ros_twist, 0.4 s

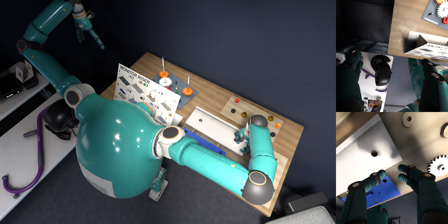R 277 -504 950, 1 0 -100, -56 -83 -1, 27, tips 0 -22 145, 12 21 146, -12 22 146. L 332 410 1216, -1 -1 -100, 0 -100 1, 126, tips 0 75 145, 12 -74 147, -12 -74 147. Base. Camera -222 -386 1876, 46 28 -84, 48 -88 -3

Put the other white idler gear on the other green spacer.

right_twist: {linear: {x: -0.130, y: -0.200, z: -0.031}, angular: {x: 0.00, y: 0.00, z: 0.00}}
right_gripper: {position: 0.027}
right_thumb: {thumb_x: 0.000, thumb_y: 0.000, thumb_z: 0.000}
right_index: {index_x: 0.000, index_y: 0.000, index_z: 0.000}
right_middle: {middle_x: 0.000, middle_y: 0.000, middle_z: 0.000}
left_twist: {linear: {x: 0.000, y: 0.000, z: 0.000}, angular: {x: 0.00, y: 0.00, z: 0.00}}
left_gripper: {position: 0.126}
left_thumb: {thumb_x: 0.000, thumb_y: 0.000, thumb_z: 0.000}
left_index: {index_x: 0.000, index_y: 0.000, index_z: 0.000}
left_middle: {middle_x: 0.000, middle_y: 0.000, middle_z: 0.000}
cmd_vel: {linear: {x: 0.000, y: 0.000}, angular: {z: 0.000}}
